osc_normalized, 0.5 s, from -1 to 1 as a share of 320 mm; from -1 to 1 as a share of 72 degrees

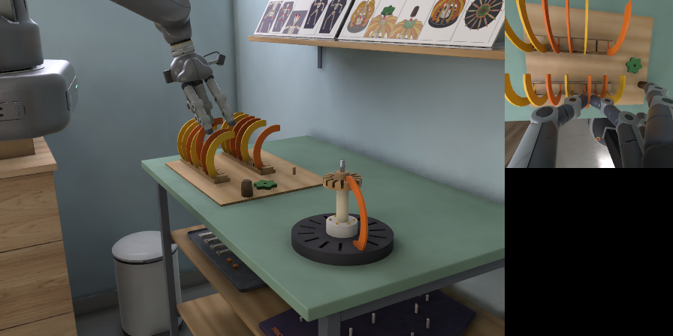R 439 509 146, 22 -7 -97, 18 -98 11, 0, tips 0 -13 176, 30 102 173, 0 9 178, -30 103 172. Base. Camera 232 -800 414, 23 93 -29, 97 -25 -3

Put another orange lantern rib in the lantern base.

[0.066, -0.039, 0.322, -0.012, -0.006, 0.042, 1.00, 0.000, 0.000, 0.000, 0.000, 0.000, 0.000, 0.000, 0.000, 0.000, 0.000, -0.015, 0.006, 0.000, 0.000, 0.000]
